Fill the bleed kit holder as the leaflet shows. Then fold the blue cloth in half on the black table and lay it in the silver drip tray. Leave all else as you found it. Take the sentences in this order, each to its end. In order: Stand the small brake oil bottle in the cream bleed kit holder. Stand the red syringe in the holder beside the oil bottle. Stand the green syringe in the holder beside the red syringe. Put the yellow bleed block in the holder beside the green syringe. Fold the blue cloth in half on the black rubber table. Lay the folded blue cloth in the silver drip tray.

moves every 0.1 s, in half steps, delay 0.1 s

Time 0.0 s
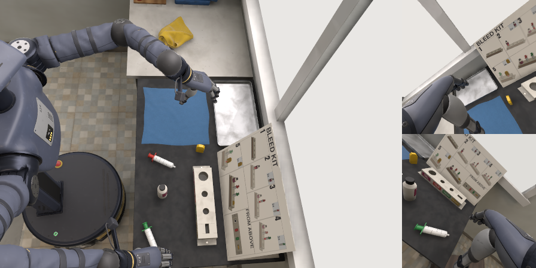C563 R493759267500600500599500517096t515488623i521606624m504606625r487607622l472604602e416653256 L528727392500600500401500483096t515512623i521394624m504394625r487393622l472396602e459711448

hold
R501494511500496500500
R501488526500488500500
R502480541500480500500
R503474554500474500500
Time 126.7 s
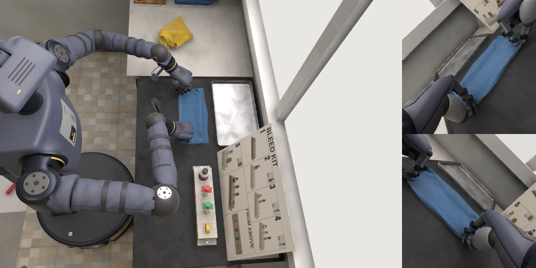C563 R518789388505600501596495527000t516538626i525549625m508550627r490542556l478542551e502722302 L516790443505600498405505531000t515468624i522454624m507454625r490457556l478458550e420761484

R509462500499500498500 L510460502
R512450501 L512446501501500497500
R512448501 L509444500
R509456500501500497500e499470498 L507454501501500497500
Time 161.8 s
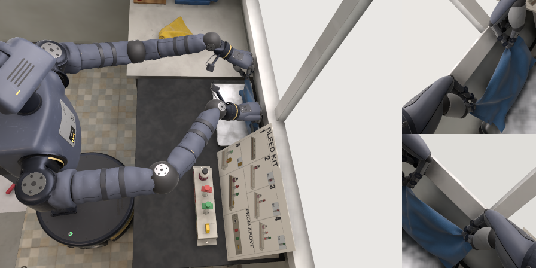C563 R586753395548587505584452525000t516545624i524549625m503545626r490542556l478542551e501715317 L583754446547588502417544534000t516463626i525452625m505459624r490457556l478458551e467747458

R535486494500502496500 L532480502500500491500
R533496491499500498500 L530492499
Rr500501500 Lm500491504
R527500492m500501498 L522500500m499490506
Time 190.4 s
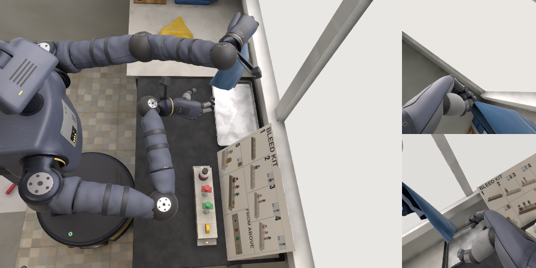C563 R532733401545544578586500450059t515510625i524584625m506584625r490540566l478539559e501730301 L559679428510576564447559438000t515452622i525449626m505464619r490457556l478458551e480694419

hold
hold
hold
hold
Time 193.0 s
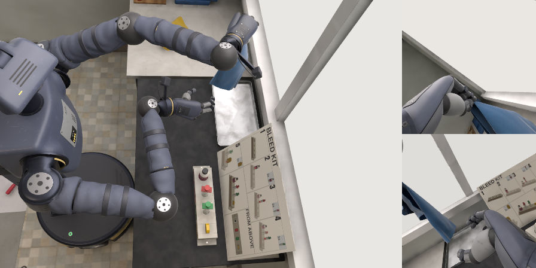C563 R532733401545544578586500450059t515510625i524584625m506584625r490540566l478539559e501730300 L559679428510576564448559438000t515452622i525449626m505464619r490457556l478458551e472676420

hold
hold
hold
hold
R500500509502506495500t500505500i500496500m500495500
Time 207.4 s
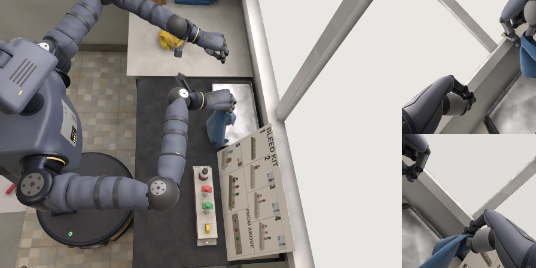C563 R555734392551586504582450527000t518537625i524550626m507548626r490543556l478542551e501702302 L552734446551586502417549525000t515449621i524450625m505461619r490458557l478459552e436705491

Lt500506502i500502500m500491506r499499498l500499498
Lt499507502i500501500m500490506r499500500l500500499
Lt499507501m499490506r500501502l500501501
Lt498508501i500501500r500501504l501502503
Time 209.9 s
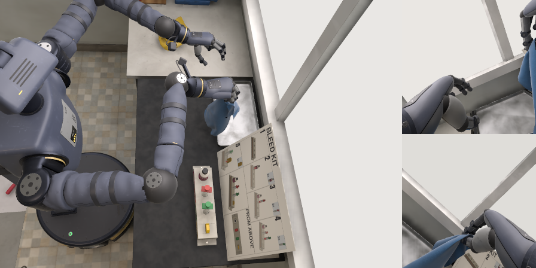C563 R555717391554584501583446517000t518537625i524550626m507548626r490543556l478542551e499694306 L542733444553582477415550485057t513490624i525417626m505418626r490459565l478460559e428711495

R500454500501508497500 L480498490473486499500t501499500i499501499m501500499
R502454499503510496500 L480500485471486500500i499501500
R502454499503510496500 L480500481471488500500m501500500
R503454501503510496500 L482498475472488502500
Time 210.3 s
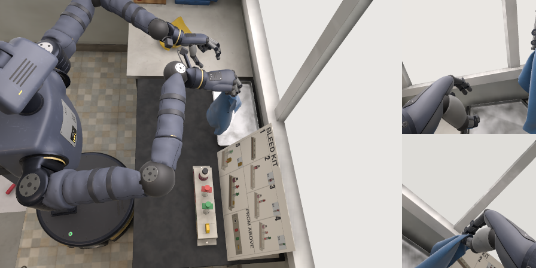C563 R555707391556583499583445510000t518537625i524550626m507548626r490543556l478542551e497689309 L538733442555576466417545465056t514489624i524418625m506418625r490460566l479461559e425714496

R503454501503510496500 L483498473472486502500
R502456499503510496500e487474519 L483500468473486499500
R504456500503512496500 L483500468473486499500
R507454501503512496500 L483498468472486502500
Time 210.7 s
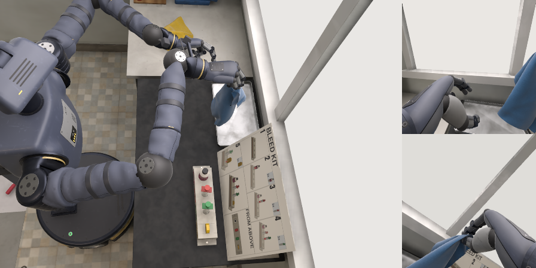C563 R556695391558581496582442502000t518537625i524550626m507548626r490543556l478542551e494683314 L533732435560567455422533446056t514489624i524418626m506417626r490460566l479461559e425717496

R505458502503512496500 L483498468472486502500e510502498
R504462500503512496500 L484500466471486500500e514500496
R505466502503510496500 L484500466473488499500e515504495
R504468500503508496500 L483500468474488501500e518510491
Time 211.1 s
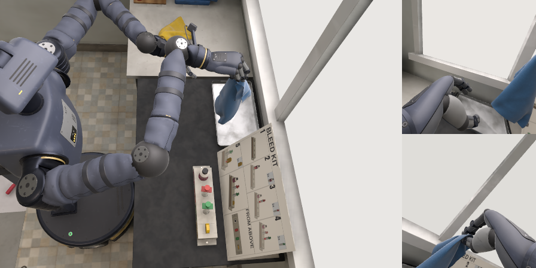C563 R557687391559580492580441494000t518537625i524550626m507548626r490543556l478542551e492680318 L530732428564558449428521434056t514489624i524418626m506417626r490460566l479461559e427717496

R504472500501508497500 L484498470474486501500e518510496
R504476500501506497500 L485500474476488500500
R503480501501506497500 L488500475480490500500
R504484500501504497500 L491500482485494501500
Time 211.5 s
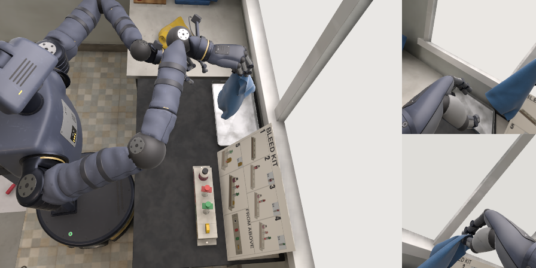C563 R558681391560579490579439489000t518537625i524550626m507548626r490543556l478542551e490678322 L526731422569548445435507425056t514489624i524418626m506417626r490460566l479461559e431719494

R503490501501504497500 L494500487491496500500
R500494500 L497500493496498500500
R500496500 L498500496498498501500
hold
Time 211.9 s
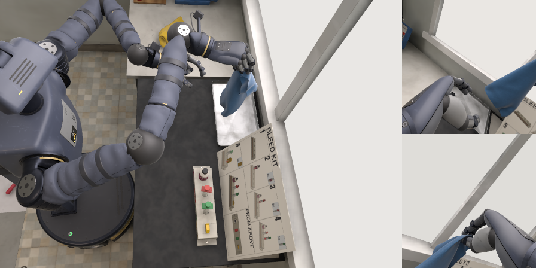C563 R559678392561579489577438486000t518537625i524550626m507548626r490543556l478542551e489677325 L525731419571543444438500422056t514489624i524418626m506417626r490460566l479461559e434720493

hold
hold
hold
hold
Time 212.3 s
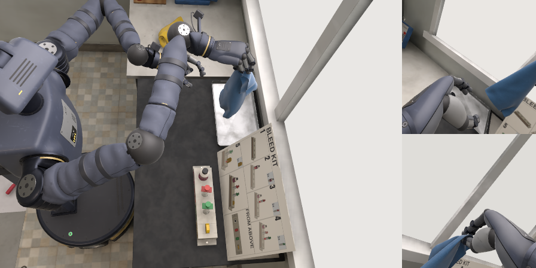C563 R559678391561579489577438486000t518537625i524550626m507548626r490543556l478542551e489677325 L525731419571544444438500421056t514489624i524418626m506417626r490460566l479461559e434720493

hold
hold
hold
hold
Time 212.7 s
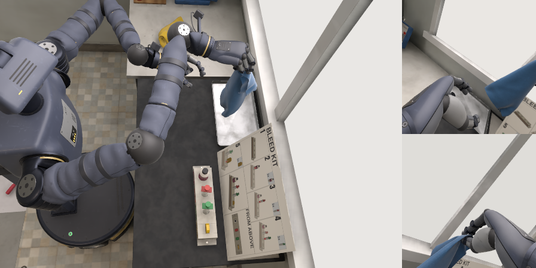C563 R559678391561579489577438486000t518537625i524550626m507548626r490543556l478542551e489677325 L525731419571544444438500421056t514489624i524418626m506417626r490460566l479461559e434720493

hold
hold
hold
hold
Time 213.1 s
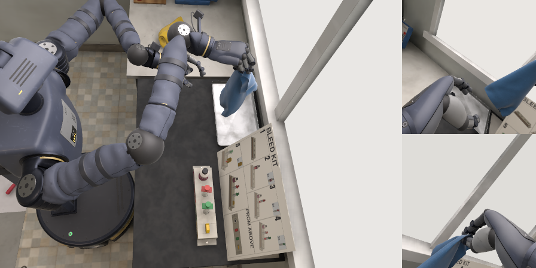C563 R559678391561579489577438486000t518537625i524550626m507548626r490543556l478542551e489677325 L525731419571544444438500421056t514489624i524418626m506417626r490460566l479461559e434720493

hold
hold
hold
hold
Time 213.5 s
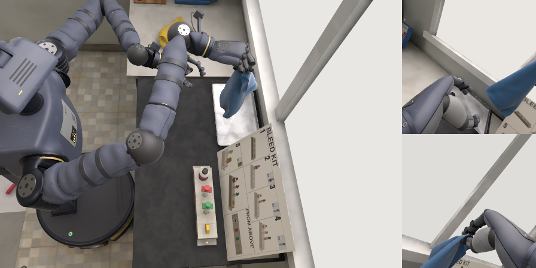C563 R559678391561579489577438486000t518537625i524550626m507548626r490543556l478542551e489677325 L525731419571544444438500421056t514489624i524418626m506417626r490460566l479461559e434720493

hold
hold
hold
hold
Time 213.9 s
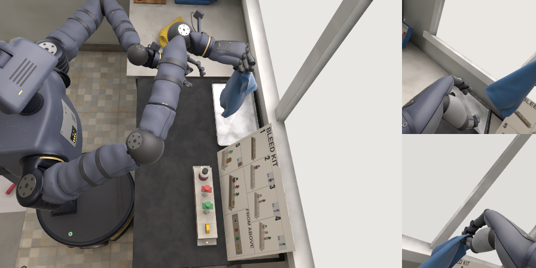C563 R559678391561579489577438486000t518537625i524550626m507548626r490543556l478542551e489677325 L525731419571544444438500421056t514489624i524418626m506417626r490460566l479461559e434720493

hold
hold
hold
hold
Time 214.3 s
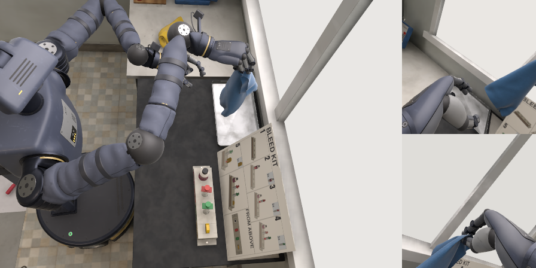C563 R559678391561579489577438486000t518537625i524550626m507548626r490543556l478542551e489677325 L525731419571544444438500421056t514489624i524418626m506417626r490460566l479461559e434720493

hold
hold
hold
hold
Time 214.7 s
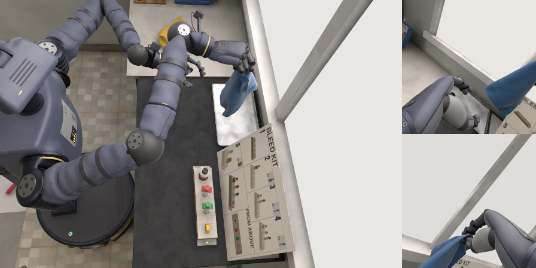C563 R559678391561579489577438486000t518537625i524550626m507548626r490543556l478542551e489677325 L525731419571544444438500421056t514489624i524418626m506417626r490460566l479461559e434720493

hold
hold
hold
hold
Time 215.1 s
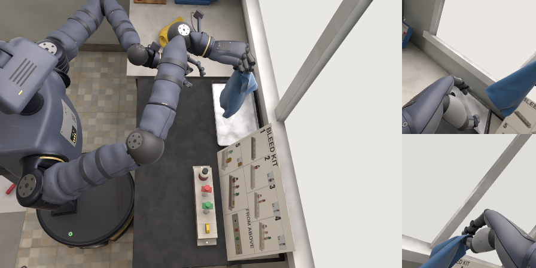C563 R559678391561579489577438486000t518537625i524550626m507548626r490543556l478542551e489677325 L525731419571544444438500421056t514489624i524418626m506417626r490460566l479461559e434720493

hold
hold
hold
hold
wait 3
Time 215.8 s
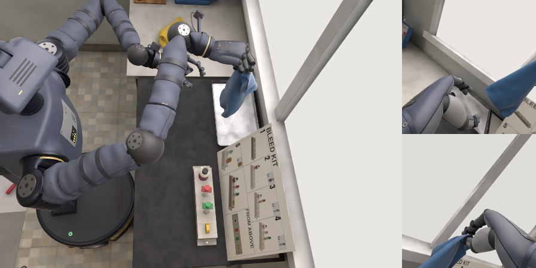C563 R559678391561579489577438486000t518537625i524550626m507548626r490543556l478542551e489677325 L525731419571544444438500421056t514489624i524418626m506417626r490460566l479461559e434720493

hold
hold
hold
hold
L515494504498508501500t501507501i500493500m500493500
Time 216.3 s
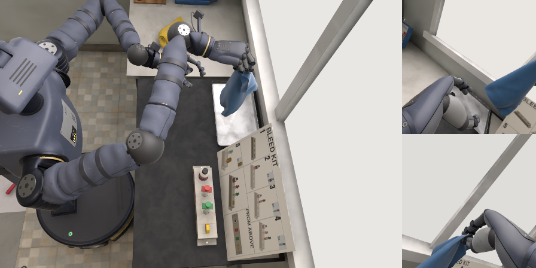C563 R559678391561579489577438486000t518537625i524550626m507548626r490543556l478542551e489677325 L525731419571544444438500421056t514489624i524418626m506417626r490460566l479461559e434720493

L530488508497518499500
L541482512499522498500
L548480513498526496500t500502500
L553478513496528497500
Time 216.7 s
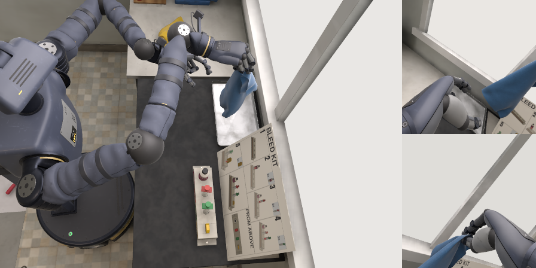C563 R559678391561579489577438486000t518537625i524550626m507548626r490543556l478542551e489677325 L531729420564543437430500428069t515495625i524412626m506411626r490460566l479461559e432720494

L551476514496528497500e506480499
L545478512498526496500
L541480512498522496500
L533486509497518499500
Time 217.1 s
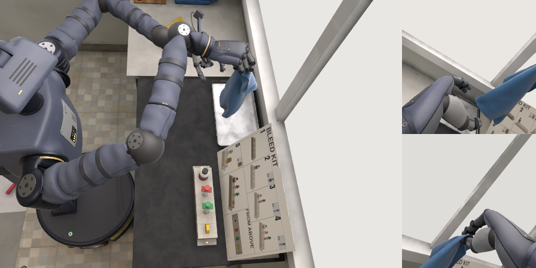C563 R559678391561579489577438486000t518537625i524550626m507548626r490543556l478542551e489677325 L541724422551540424417500445070t515496625i524411626m506411626r490460566l479461559e433717493

L523488507499512498500
L512492503499506498500
L504496500
hold
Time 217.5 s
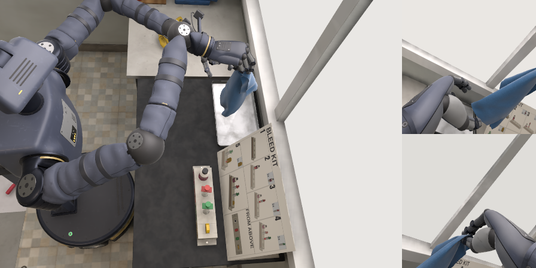C563 R559678391561579489577438486000t518537625i524550626m507548626r490543556l478542551e489677325 L546722423543539418412500453070t515496625i524411626m506411626r490460566l479461559e436714492

L500500500500500500500
hold
hold
hold
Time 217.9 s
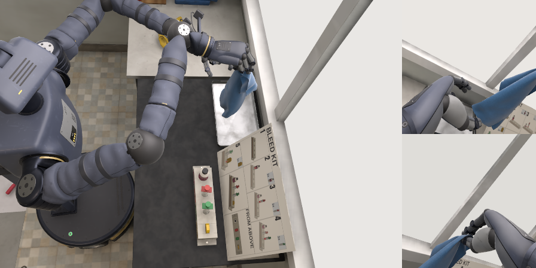C563 R559678391561579489577438486000t518537625i524550626m507548626r490543556l478542551e489677325 L547722423543539418412500453070t515496625i524411626m506411626r490460566l479461559e436714492

hold
L507506486
L516512473
L520516464
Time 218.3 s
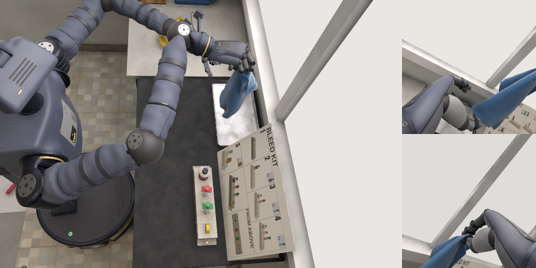C563 R559678392561579489577438486000t518537625i524550626m507548626r490543556l478542551e489677325 L547722422543539418412500453070t515496625i524411626m506411626r490460566l479461559e437714492

L520518462
L520516462e530508484
L517516465e530508484
L513512472e524506486
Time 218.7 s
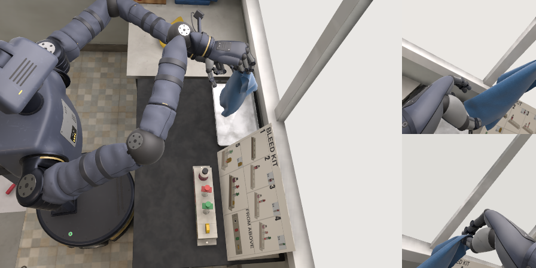C563 R559678391561579489577438486000t518537625i524550626m507548626r490543556l478542551e489677325 L552726414543539418411500454070t515496625i524411626m506411626r490460566l479461559e444717488

L512510479e516506488
L507504488e510506493
L502502495
hold
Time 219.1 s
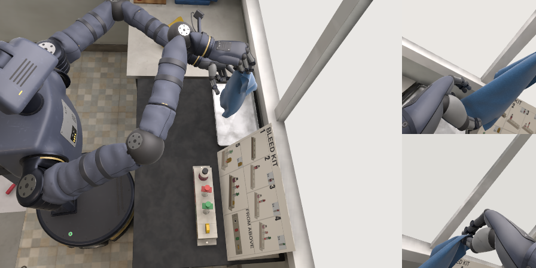C563 R559678391561579489577438486000t518537625i524550626m507548626r490543556l478542551e489677325 L554728409543539418412500453070t515496625i524411626m506411626r490460566l479461559e448718485

hold
hold
hold
hold
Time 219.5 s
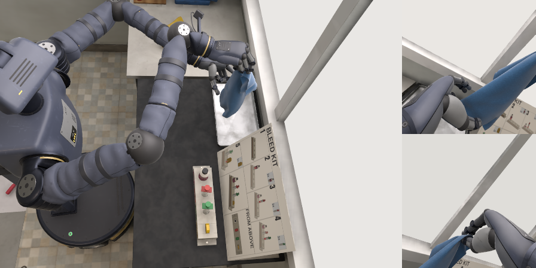C563 R559678391561579489577438486000t518537625i524550626m507548626r490543556l478542551e489677325 L554728409543539418412500453070t515496625i524411626m506411626r490460566l479461559e448718485

L500500500
hold
hold
hold
Lt500497500i500503500m500505500
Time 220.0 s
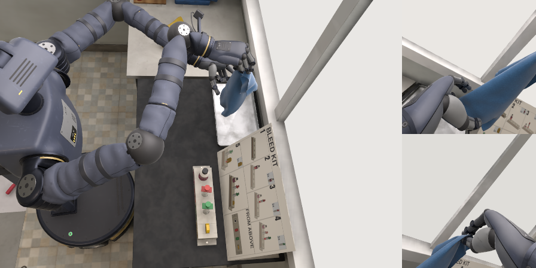C563 R559678391561579489577438486000t518537625i524550626m507548626r490543556l478542551e489677325 L554728409543539418412500453070t515496625i524411626m506411626r490460566l479461559e448718485

hold
Li500504500m500505500
Lt500497500i500504500m500505500
Li500504500m500505500
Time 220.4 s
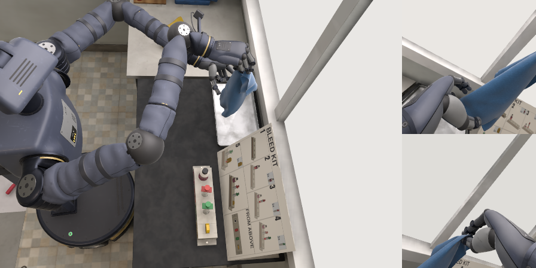C563 R559678391561579489577438486000t518537625i524550626m507548626r490543556l478542551e489677325 L554728409543539418412500453063t515493625i524415626m506416626r490460566l479461559e448718485

Lt500497500i500504500m500505500
Lt500497500i500504500m500505500
Lt500497500i500504500m500506500
Lt500497500i500505500m500506500
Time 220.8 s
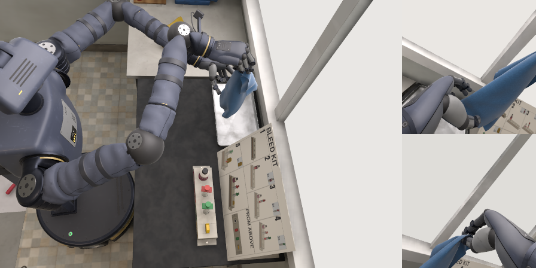C563 R559678391561579489577438486000t518537625i524550626m507548626r490543556l478542551e489677325 L554728409543539418412500453054t515490625i524420626m506422626r490460566l479461559e448718485

Lt500496500i500505500m500506500
Lt500496500i500506500m500506500
Lt500496500i500506500m500506500
Lt500495500i500506500m500506500
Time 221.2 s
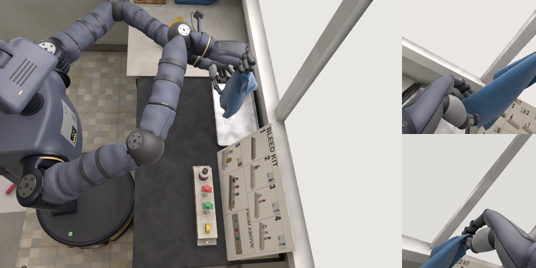C563 R559678391561579489577438486000t518537625i524550626m507548626r490543556l478542551e489677325 L554728409543539418412500453044t515486625i524425626m506429626r490460566l479461559e448718485

Lt500495500i500506500m500506500
Lt500495500i500506500m500506500
Lt500494500i500506500m500506500
Lt500494500i500506500m500506500
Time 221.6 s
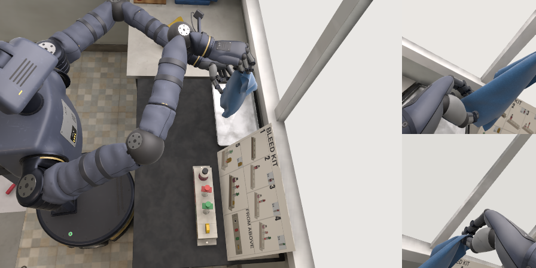C563 R559678391561579489577438486000t518537625i524550626m507548626r490543556l478542551e489677325 L554728409543539418412500453031t515481625i524433626m506436626r490460566l479461559e448718485

Lt500494500i500506500m500506500
Lt500493500i500507500m500506500
Lt500493500i500507500m500506500
Lt500493499i500507499m500506499
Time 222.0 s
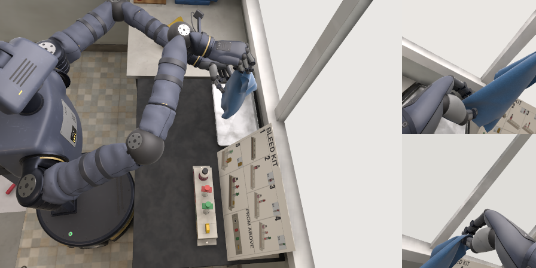C563 R559678391561579489577438486000t518537625i524550626m507548626r490543556l478542551e489677325 L554728409543539418412500453017t515474625i524440626m506443626r490460566l479461559e448718485

Lt499493499i500507499m500506499
Lt499494500i500506500m500506500
Li500505500
Lt500496500i500505499m500503500
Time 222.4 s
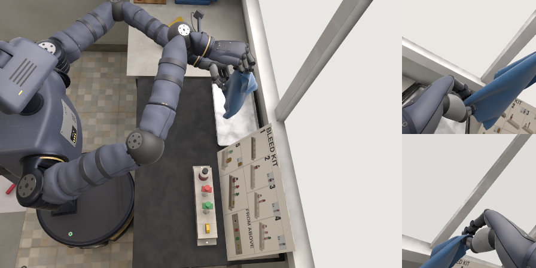C563 R559678391561579489577438486000t518537625i524550626m507548626r490543556l478542551e489677325 L554728409543539418412500453001t515465625i524448626m506451626r490460566l479461559e448718485

Lt500493499
Lt500492499
Lt500495499i499501500m499503499
Lt501487496i498505498m499507496r500500499l500500499
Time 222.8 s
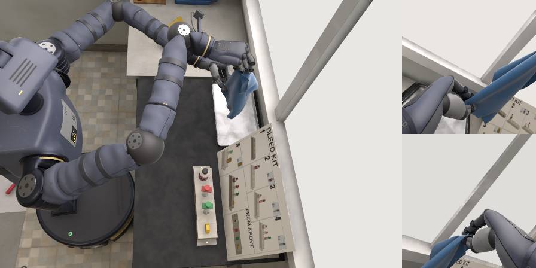C563 R559678391561579489577438486000t518537625i524550626m507548626r490543556l478542551e489677325 L554728409543539418412500453000t515464626i525451625m507451627r490460566l479461559e448718485

Lt502479492i497510496m498511494r500500497l500500497
Lt503475491i496511496m498512493l501500497
Lr500500497
Lt503476491i496509496r500500497l501499497
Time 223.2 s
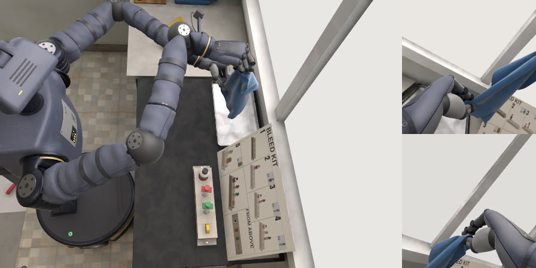C563 R559678391561579489577438486000t518537625i524550626m507548626r490543556l478542551e489677325 L554728409543539418412500453000t514464625i524453625m504452626r490460563l479461557e448718485

hold
Lr500500497
Lr500499497l500500498
Ll500500498
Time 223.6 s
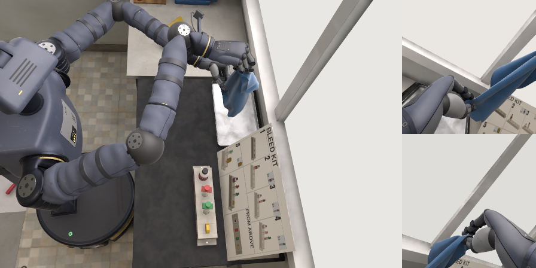C563 R559678391561579489577438486000t518537625i524550626m507548626r490543556l478542551e489677325 L554728409543539418412500453000t516464625i523452625m508452626r490460560l479460554e448718485

Lr500499497
Ll500499498
Lr500499498
hold
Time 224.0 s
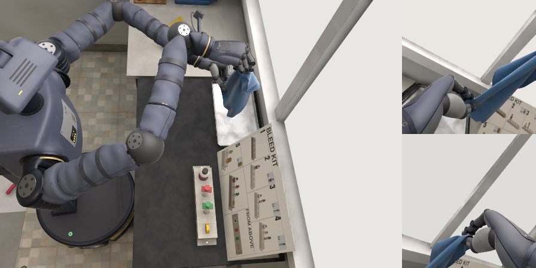C563 R559678391561579489577438486000t518537625i524550626m507548626r490543556l478542551e489677325 L554728409543539418412500453000t516464625i523452625m508452626r490459557l479460552e448718485

Lr500498499l500499499
hold
Ll500499500
hold
hold
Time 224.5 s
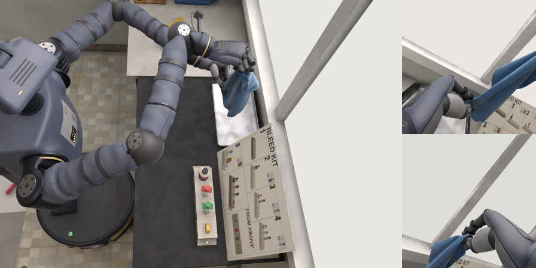C563 R559678391561579489577438486000t518537625i524550626m507548626r490543556l478542551e489677325 L554728409543539418412500453000t516464625i523452625m508452626r490457556l478458551e448718485

hold
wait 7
R501510497500498500500 L502504508508502498500
R504520494498496501500 L504508518515502495500
R506528493497494499500 L505510524521502492500
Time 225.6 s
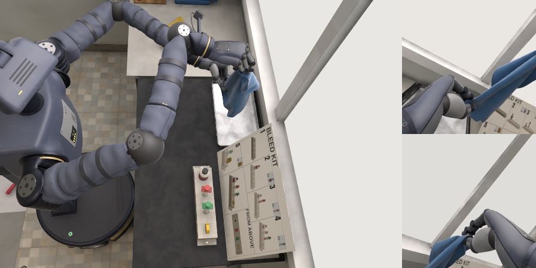C563 R559680391561579489577438487000t518537625i524550626m507548626r490543556l478542551e490678323 L554729410543541420411503454000t516464625i523452625m508452626r490457556l478458551e448718485

R506534495497492499500 L506512526525502492500
R506536495497490499500 L505512529525502492500
R506538495497492499500e510512475 L505512529524502491500
R506538495499492498500 L506510526526502490500
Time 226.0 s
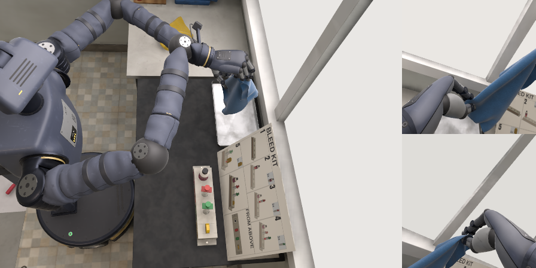C563 R560686390562578491578437492000t518537625i524550626m507548626r490543556l478542551e493681319 L556732416544551426411514457000t516464625i523452625m508452626r490457556l478458551e446716486

R506538495497492499500 L506508526527502492500
R506540495497492499500 L506510526525502492500
R507540497497492499500 L505510524525504492500
R507542497497492499500 L505510524525502492500
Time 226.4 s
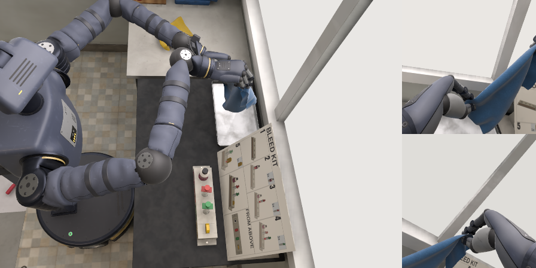C563 R562695389563577493577436498000t518537625i524550626m507548626r490543556l478542551e495685314 L557735422547562437412529463000t516464625i523452625m508452626r490457556l478458551e445715487

R506540499497492499500 L507508523524502491500
R505540497497492499500e506516484 L507508523525502492500e499490503
R506540499497492499500e506514484 L506508522527502492500e498488501
R506542499499492498500e507516486 L505506520526502490500
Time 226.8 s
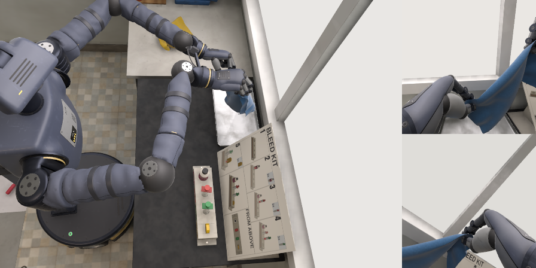C563 R564705389565576496576436505000t518537625i524550626m507548626r490543556l478542551e497690309 L559737429550571450414542472000t516464625i523452625m508452626r490457556l478458551e444713487

R504544500499492498500e507520488 L506508522524502491500
R505542502496492497500 L506510522525502492500
R505544502497492499500 L507506519525504492500
R507544501497492499500 L506506517525504492500
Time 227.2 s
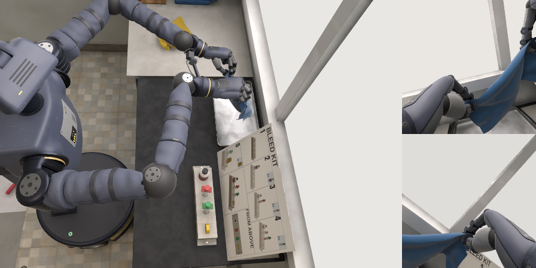C563 R565713389566575498575435510000t518537625i524550626m507548626r490543556l478542551e499694307 L560739433554575462416551482000t516464625i523452625m508452626r490457556l478458551e444713488

R505544502497492499500 L506506517527502492500
R504544505497492499500 L506506517527502492500
R506544504497492499500e504518494 L506506517524502491500
R506544504496492497500e504518494 L505508515524502491500
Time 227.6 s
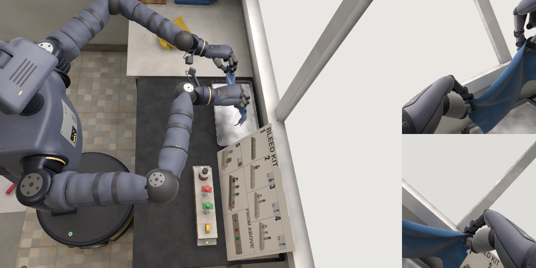C563 R566725390566575501574435517000t518537625i524550626m507548626r490543556l478542551e500700305 L562741438559578478420560497000t516464625i523452625m508452626r490457556l478458551e444713488

R504544505496492497500e505522496 L507508514525502492500
R505546506499490498500e505524496 L507504514525502492500
R505544506499492498500 L506504513525502492500
R505542506497494499500 L506506513524502491500
